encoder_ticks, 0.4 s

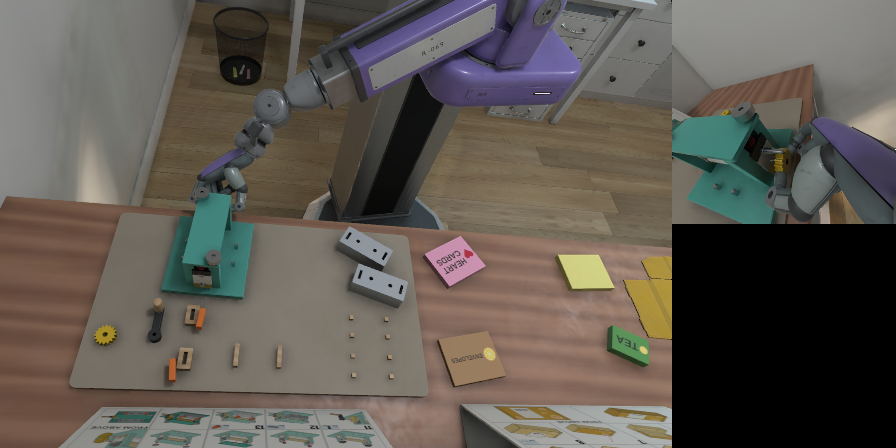R joints 82 63 39 59 -30 4, 262 -577 32, 82 -4 -57, -23 -94 -27, 5, tips 18 29 104, 18 66 105, 7 33 70, -8 28 64, -17 31 56. Torso joints 697. Base. Camera 785 -606 766, -53 28 -81, 23 96 18
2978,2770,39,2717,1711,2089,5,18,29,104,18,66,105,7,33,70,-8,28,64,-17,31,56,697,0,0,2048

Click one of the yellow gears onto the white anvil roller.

2982,2770,38,2718,1708,2085,0,19,33,102,18,62,103,7,33,69,-8,29,63,-16,31,57,697,0,0,2048
